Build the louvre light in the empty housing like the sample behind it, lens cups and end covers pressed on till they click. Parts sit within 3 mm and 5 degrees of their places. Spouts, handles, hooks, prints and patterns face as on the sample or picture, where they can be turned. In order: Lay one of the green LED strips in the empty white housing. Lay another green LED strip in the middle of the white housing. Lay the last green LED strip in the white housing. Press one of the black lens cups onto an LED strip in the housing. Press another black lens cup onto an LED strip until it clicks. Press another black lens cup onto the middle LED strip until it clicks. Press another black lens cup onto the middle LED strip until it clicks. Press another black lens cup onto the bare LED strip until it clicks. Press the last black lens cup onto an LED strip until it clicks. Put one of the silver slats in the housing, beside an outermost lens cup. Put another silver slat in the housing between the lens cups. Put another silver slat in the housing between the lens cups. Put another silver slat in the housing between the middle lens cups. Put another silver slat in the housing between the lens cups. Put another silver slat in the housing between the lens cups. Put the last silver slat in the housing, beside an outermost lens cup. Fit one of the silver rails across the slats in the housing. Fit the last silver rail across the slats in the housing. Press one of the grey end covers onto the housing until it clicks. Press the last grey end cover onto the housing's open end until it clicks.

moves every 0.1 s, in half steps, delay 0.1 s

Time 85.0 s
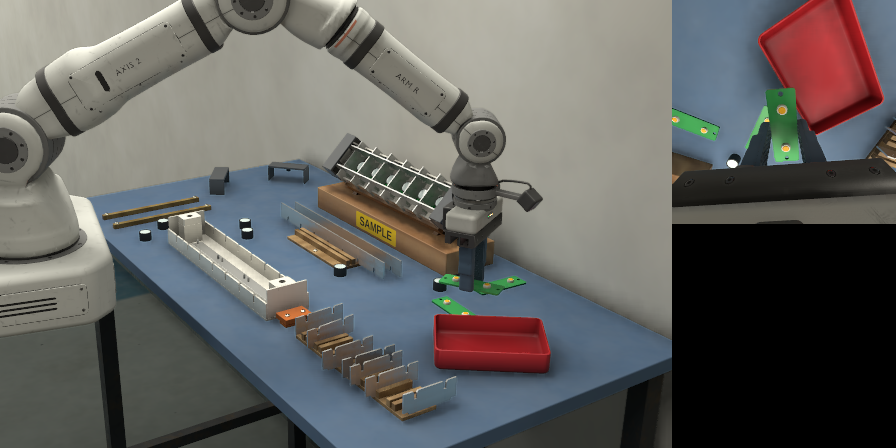C521 R548652576501600500449500414031e471540574

R390498538499518502500
R390496538499518502500
R390496538501518502500
R390496538502518501500
R391496536500516500500
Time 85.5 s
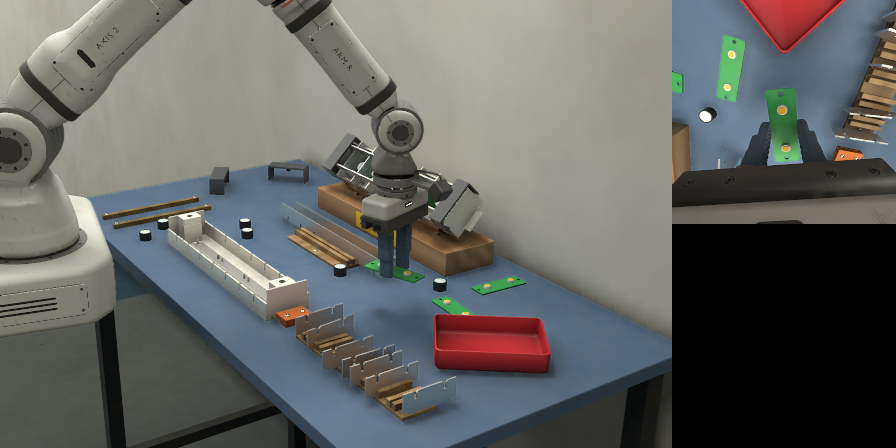C521 R519651586500600500435500424031e457523580

R390496538499516502500
R392496539501518502500
R393498537501518502500
R391500536500518500500
R393504537500516500500
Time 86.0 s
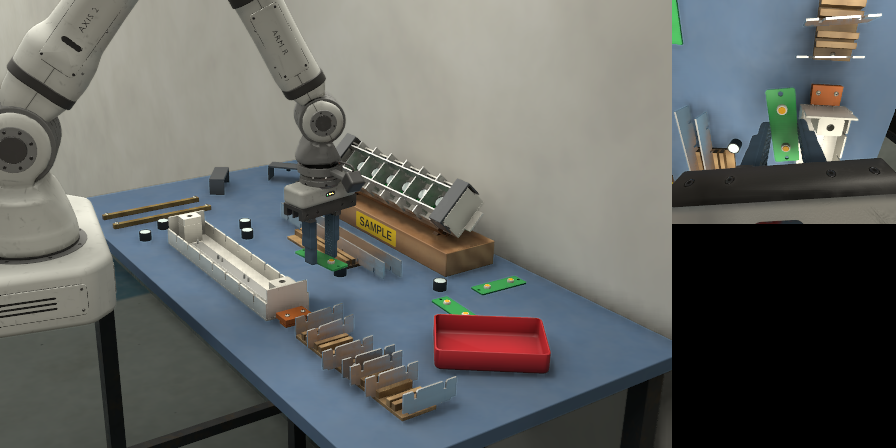C521 R490650596500600500424500435031e442512585

R404522534500516500500
R420542528501514502500
R453550517501508502500
R484544506
R498528499
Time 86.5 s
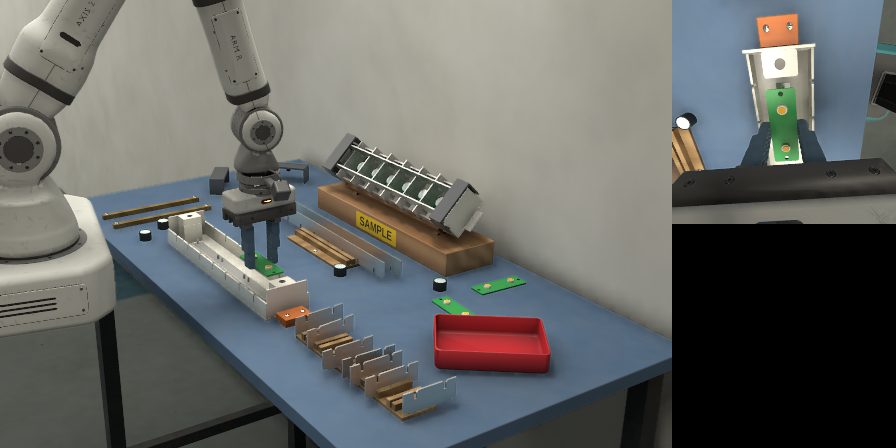C521 R468657604500600500416500445031e439511592

hold
hold
hold
R500512500
R500524500499500498500
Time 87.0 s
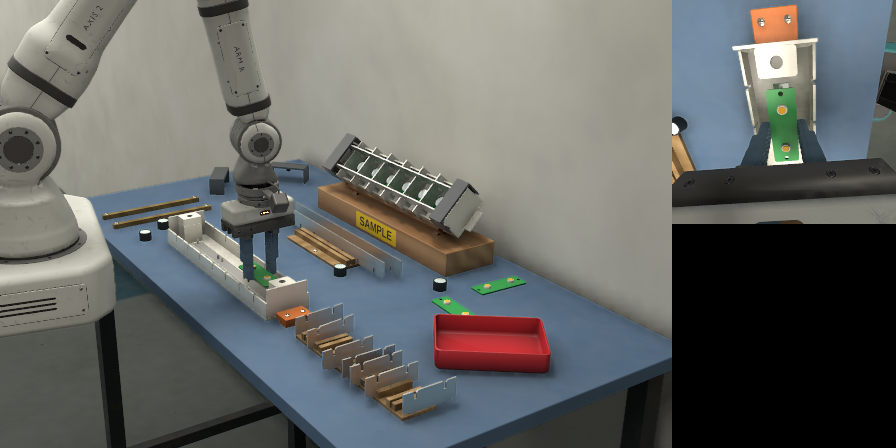C521 R467661603500600500416500445031e442513593

R500526500
R500520500
R498516499
R500514500
R500510500
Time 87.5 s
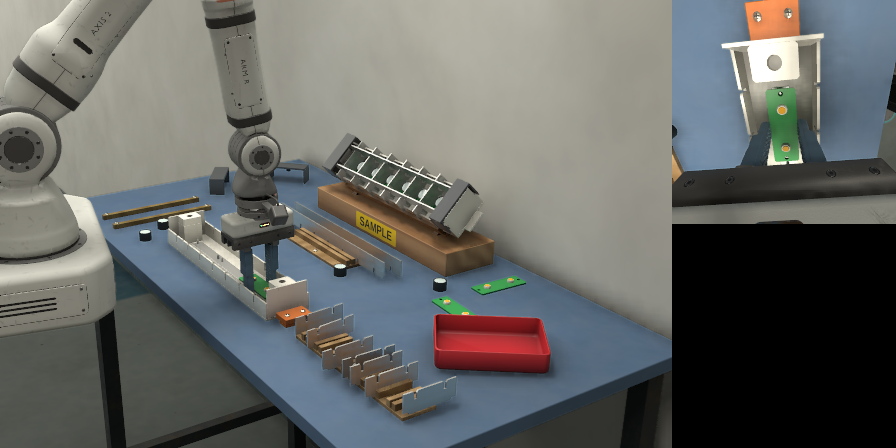C521 R467666603501600500416501445031e446517596

hold
hold
R500500500500500500510
hold
hold
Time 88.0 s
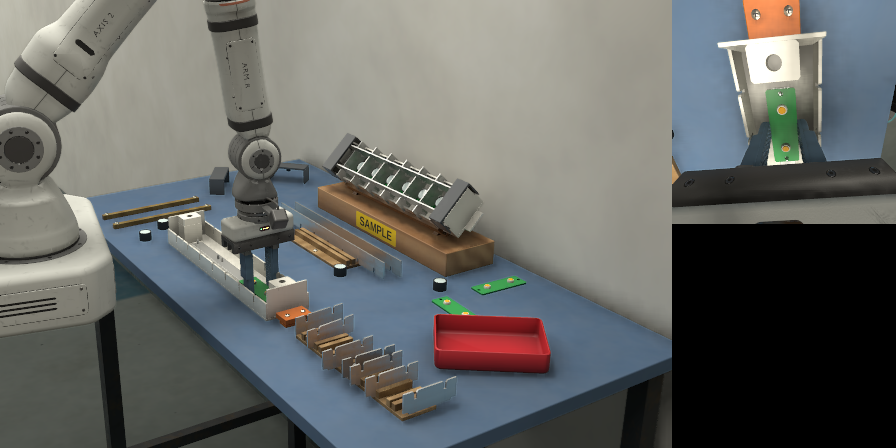C521 R467668603501600500416501445031e447518596

hold
R500490500
R500476500
R507456498
R520436496
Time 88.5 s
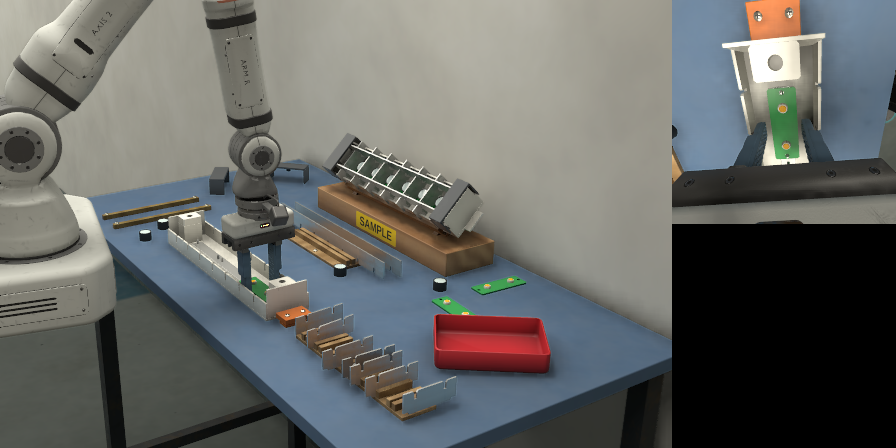C521 R467665604501600500416501445041e446516595

R547438491
R575458485500502500500
R595480483499502502509
R603492483499502502500
R604498481500502500500
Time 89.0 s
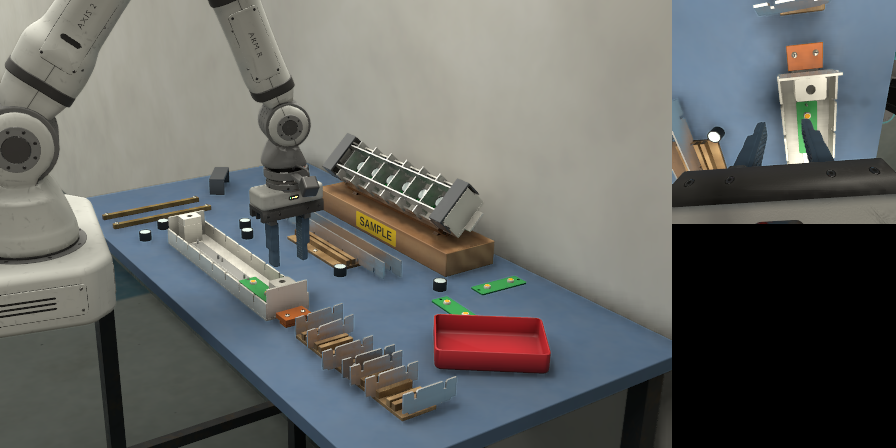C521 R482653601501600500416500446041e441512589

R602498481500504500500
R602500481
R601500483501502498500
R601500483501502498500
R602498481
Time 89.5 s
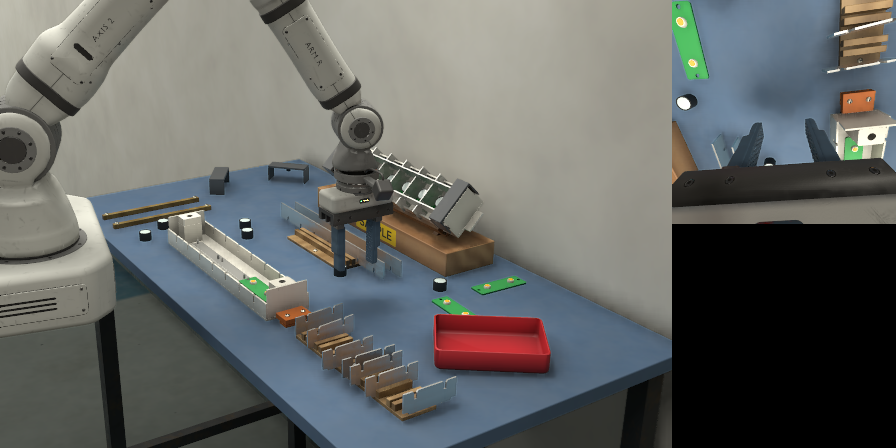C521 R510653596500600500415500448050e454521585

R601500483500502500500
R603502483500504500500
R599508482
R591516483
R571524488501502498500
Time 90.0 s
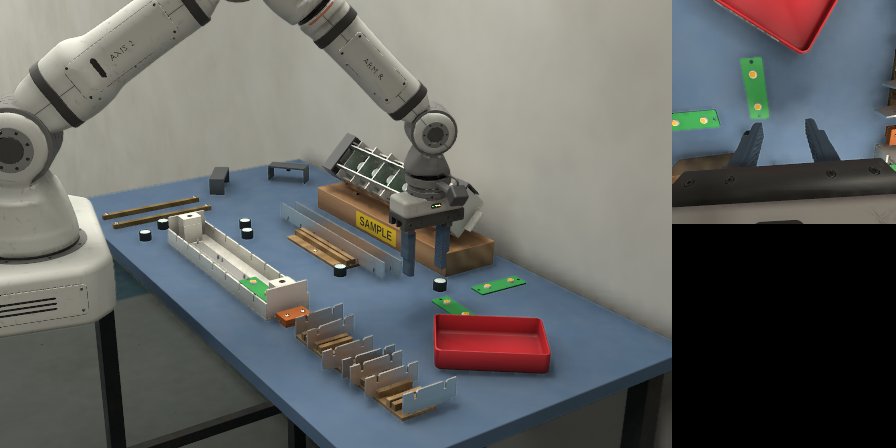C521 R537654591499600500413499450050e467535582

R544528492
R520524496
hold
hold
hold
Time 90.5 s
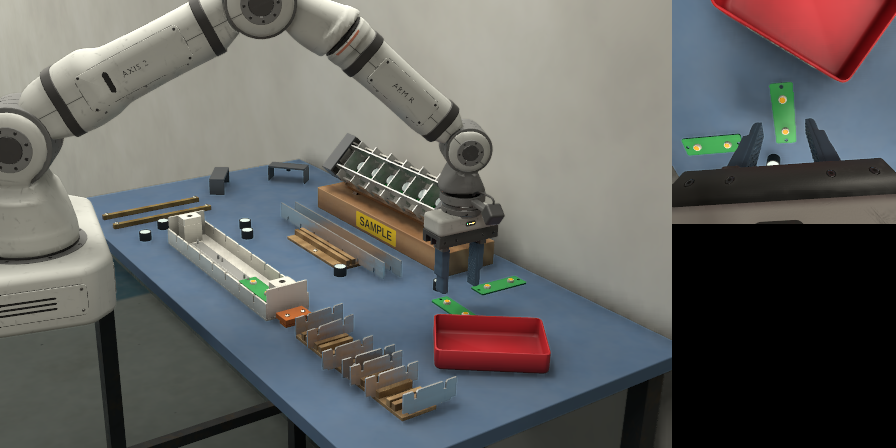C521 R548660589500600500413500451050e473545581

hold
R500514500
R500530500
R500542500
R498542499
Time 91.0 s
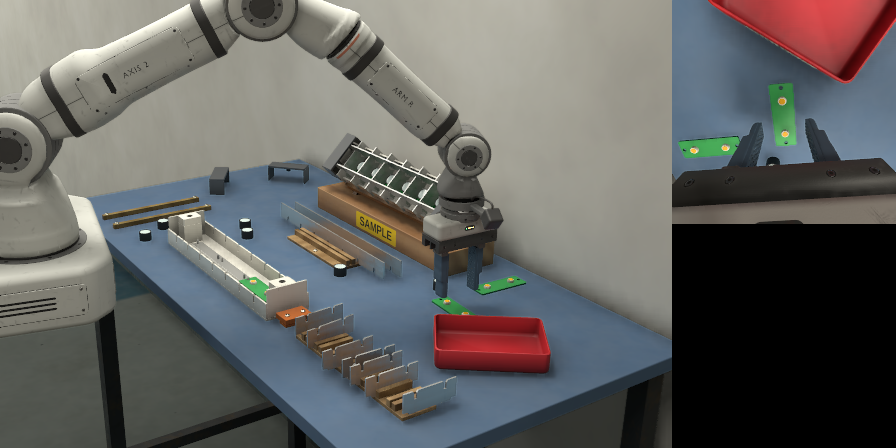C521 R548663589500600500413500451050e474547581

R498534499
R500522500
R500510500
hold
R500502500500500500460
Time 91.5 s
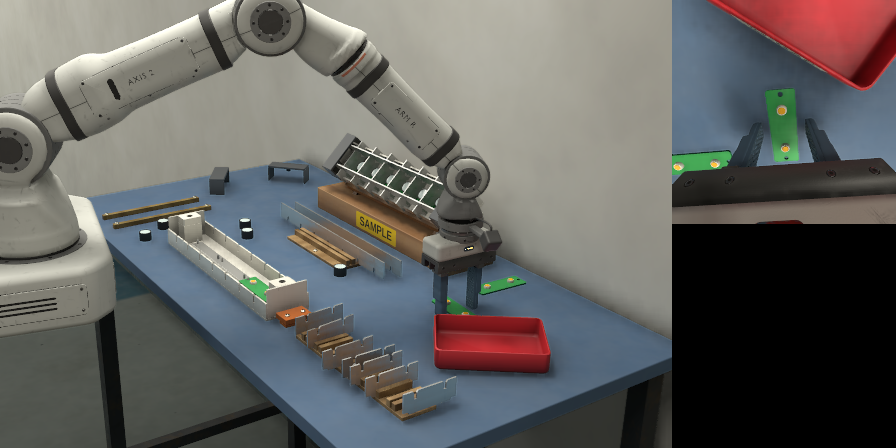C521 R547670589500600500413500451050e476551582

R500502500500500500460
R500500500500500500460
R501500502500500500460
hold
hold
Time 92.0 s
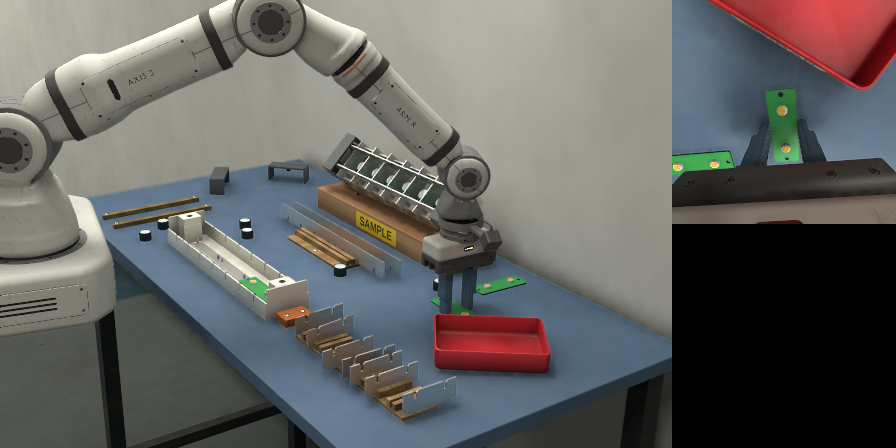C521 R547670590500600500413500451031e476552582

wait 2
R500482500
R496460501
R479434506
R460424515
R432436525500498500500
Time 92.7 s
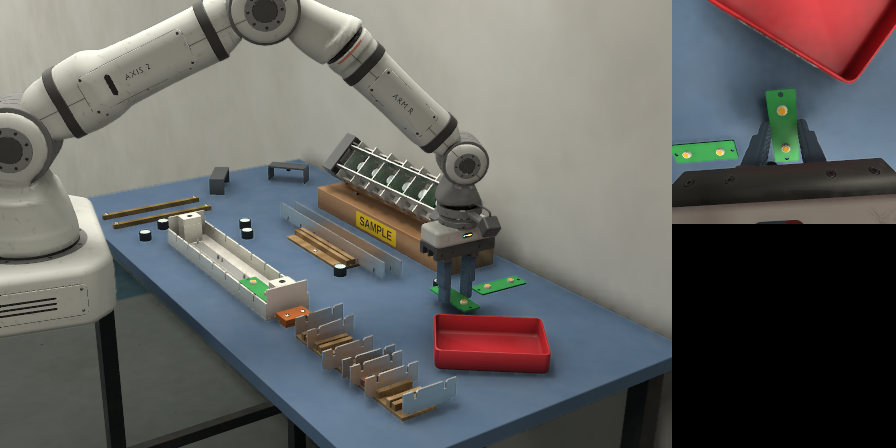C521 R546663590500600500413500451031e473546582

R408460535
R396482540499498502500
R394494541499498502500
R392500539
R392500540500498500500
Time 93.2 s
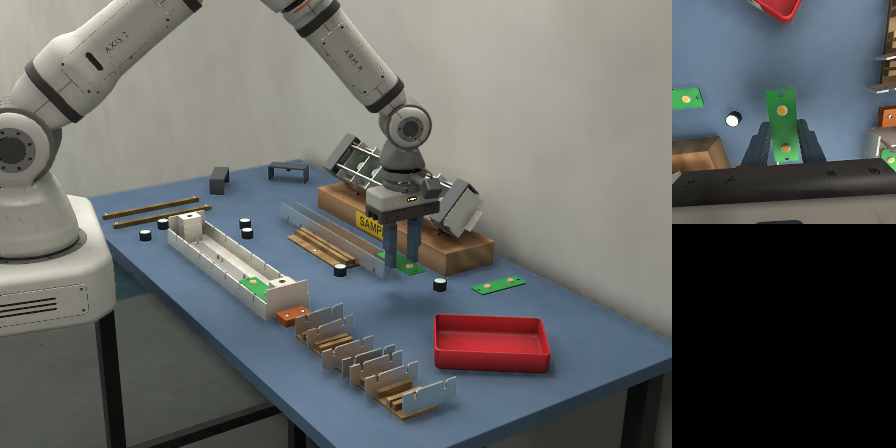C521 R523653599500600500414500450031e459527587

R394498541
R394500541499496502500
R394500539
R394500541502498501500
R392500540502498501500
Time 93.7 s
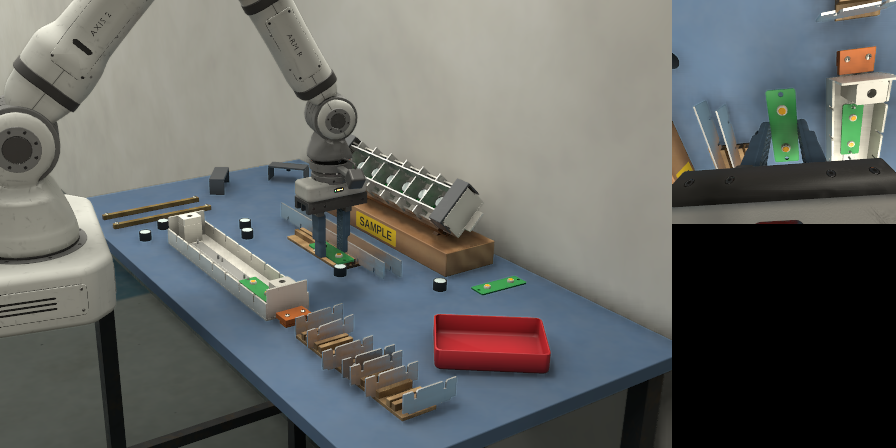C521 R494653609500600499415500447031e446516593

R392500540
R394502541499498502500
R396506540
R401520537500498500500
R415534533502498501500
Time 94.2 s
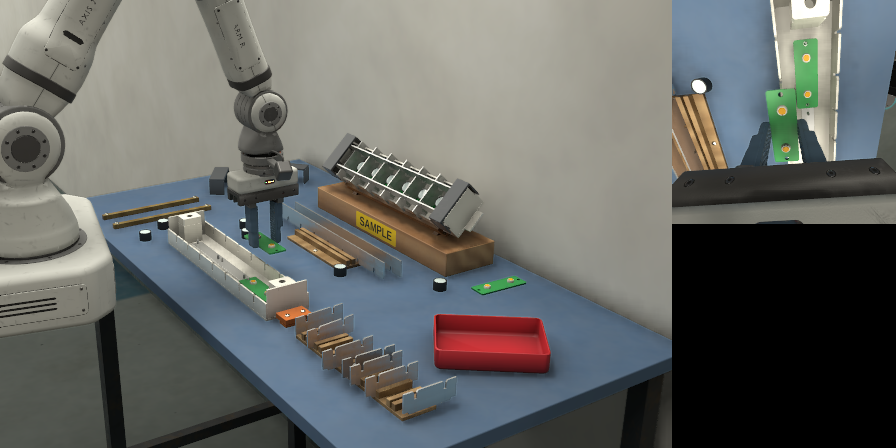C521 R466654620500600499416500446031e433510601

R448542520
R479542508
R496526501
hold
hold
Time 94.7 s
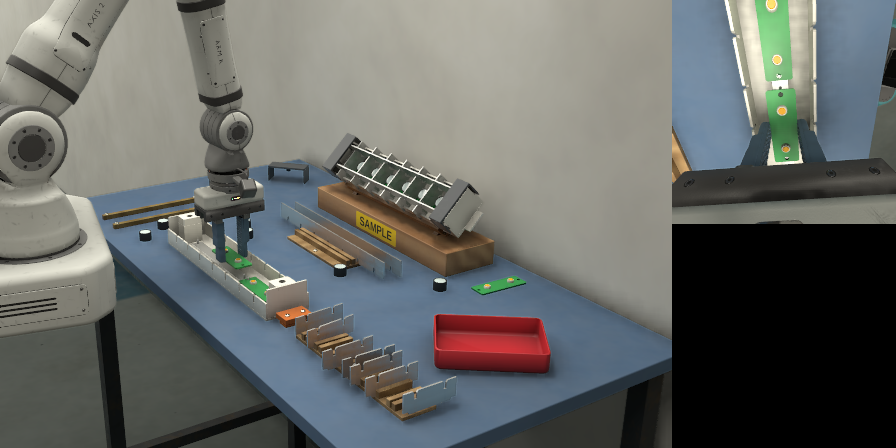C521 R453663625500600500416500445031e434514610

hold
R502510499
R503518497
R503518497
R500514500
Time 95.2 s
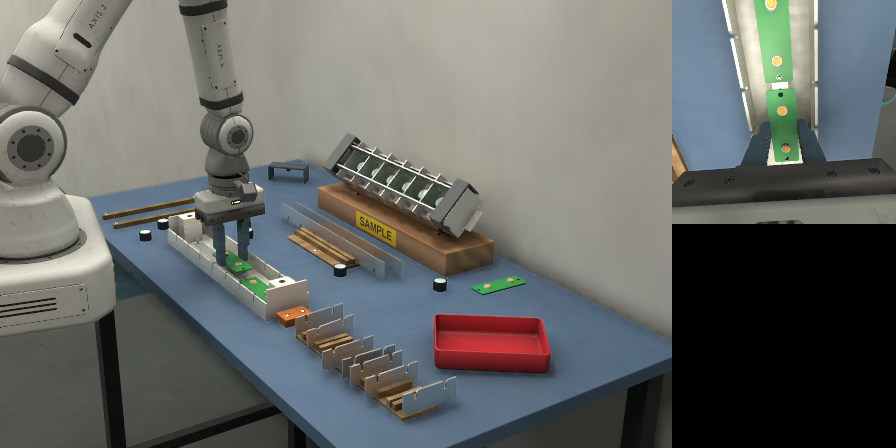C521 R454664624500600500416500445031e436515610

R500512500
R500512500
hold
hold
hold
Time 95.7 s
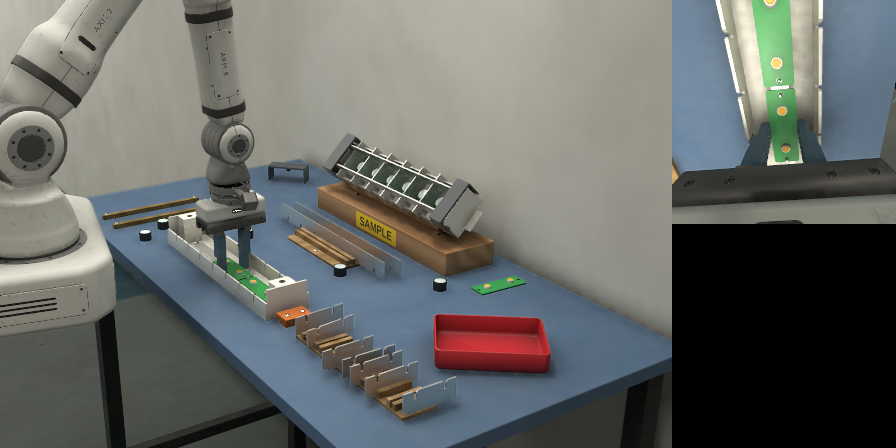C521 R454668624500600500416500445031e438518612

R500500500500498500510
hold
hold
hold
R500490500
R500472500
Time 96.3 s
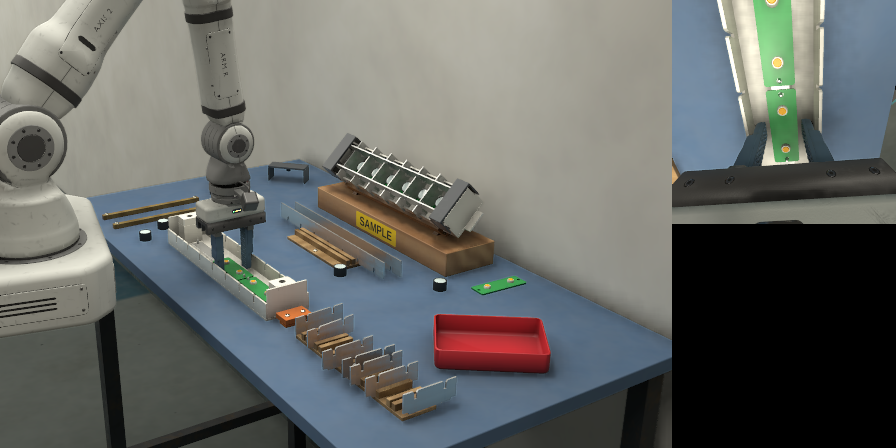C521 R454668624500600500417500445041e438518612

R506446495500496500500
R516422490500490500500
R539422476500480500500
R569444458498470499500
R591472446498464499509
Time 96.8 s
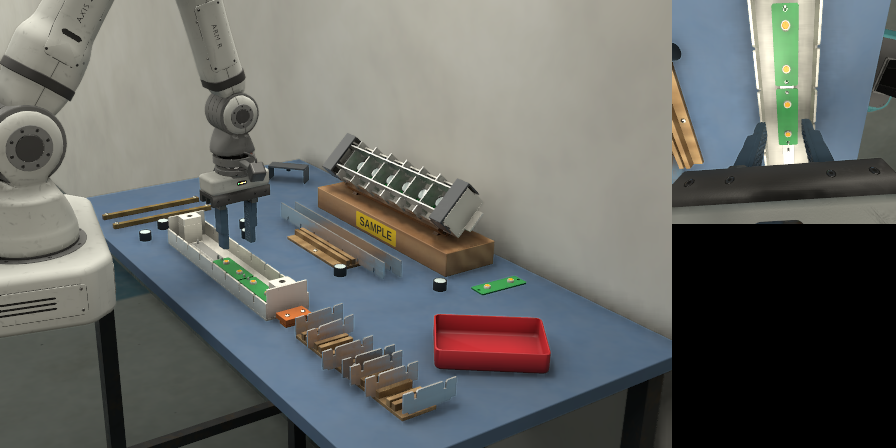C521 R458653622500600500421500438041e429508602

R599488442500460500500
R600496440500460500500
R600500440498460499500
R602502447498460499500
R606500455498462499500
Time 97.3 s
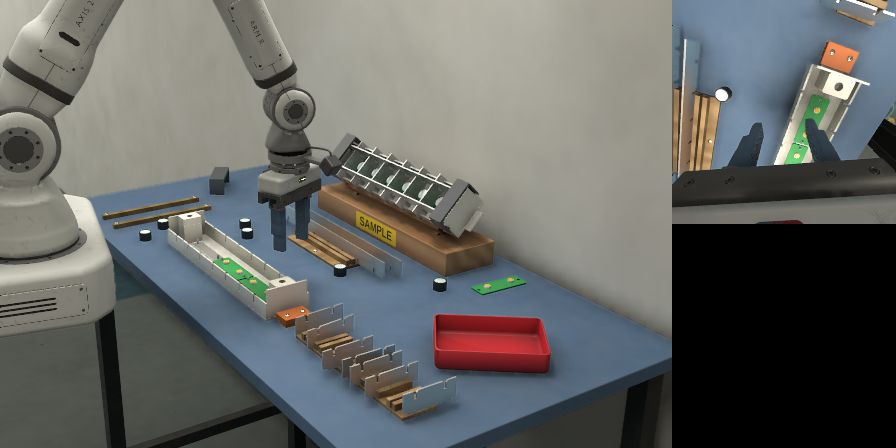C521 R483649607500600500447500415050e438510591

R607500463501462498500
R611500473501460498500
R613500484498460499500
R614500497498460499500
R612500509501462498500
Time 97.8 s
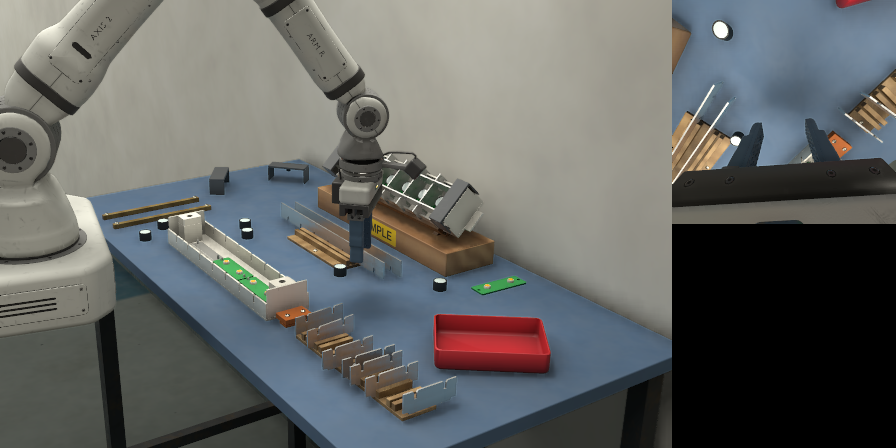C521 R512649598499600500481500402050e453520586

R611500519501462498500
R611498527501462498500
R609500535499460498500
R607500539499460498500
R607502541501462498500
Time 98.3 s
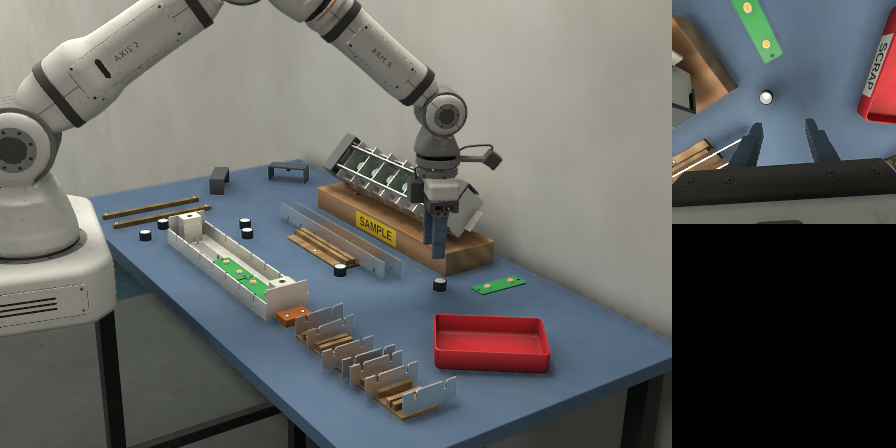C521 R542649604500600500517500401050e467537589

R603512539501462498500
R596530535501464498500
R571542528501472498500
R538546513501484498500
R513532504501494498500
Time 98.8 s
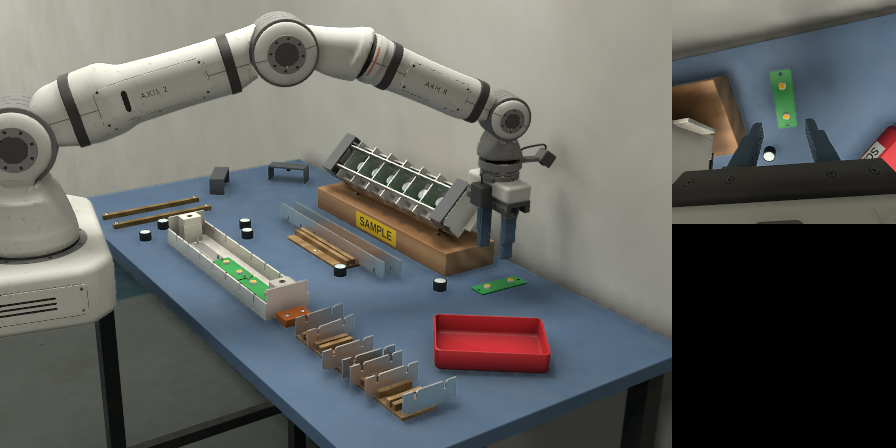C521 R567655613499600500548500412050e480568594

R504514501501498498500
hold
hold
hold
R500516500
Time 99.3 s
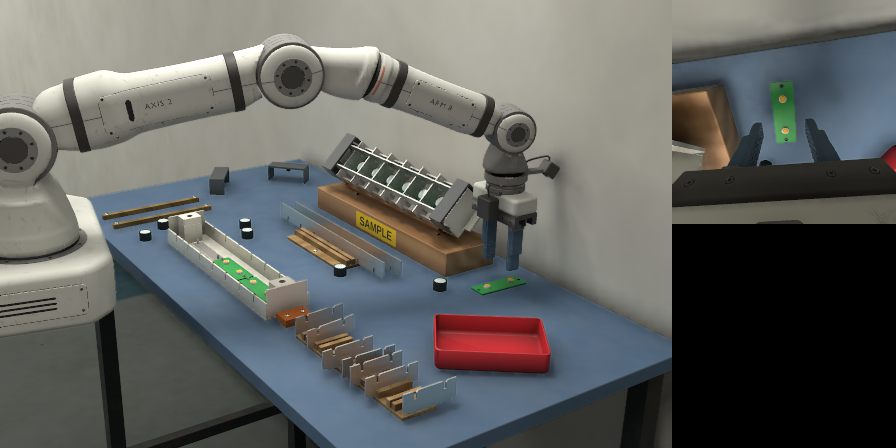C521 R568660614500600500551500414050e482573594

R500532500
R502544501
R502542501
R500534500
R500522500500502500500
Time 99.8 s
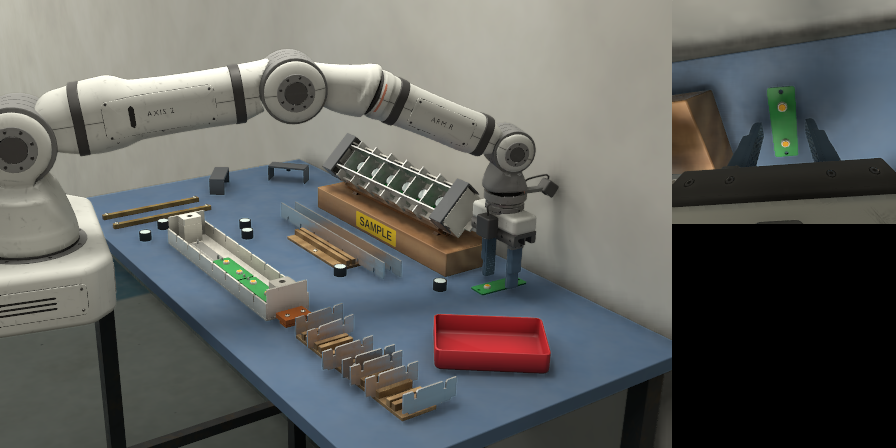C521 R569669614500600500550500414050e483579594

R500510500
R500502500500500500500
hold
R500502500500500500460
R500502500500500500460
R500502500500500500460
